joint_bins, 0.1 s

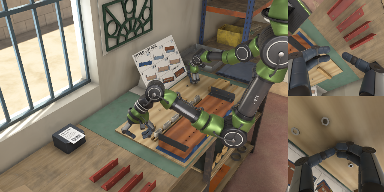R joints 13 39 33 -19 -35 -151, 710 -390 12, 1 0 -100, -86 50 -1, 1, tips 0 -10 129, 12 8 131, -12 8 130. L joints 23 8 113 -16 -84 -159, 500 432 194, 0 0 -100, 67 74 0, 26, tips 0 22 129, 12 -21 130, -12 -21 130. Torso joints 704. Base. Camera -137 1187 1033, 53 -66 -54, -79 -62 -2

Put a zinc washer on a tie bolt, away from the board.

128 128 128 128 128 128 0 128 128 128 128 128 128 128 128 128 128 128 128 128 128 128 53 128 128 128 128 128 128 128 128 128 128 128 128 128
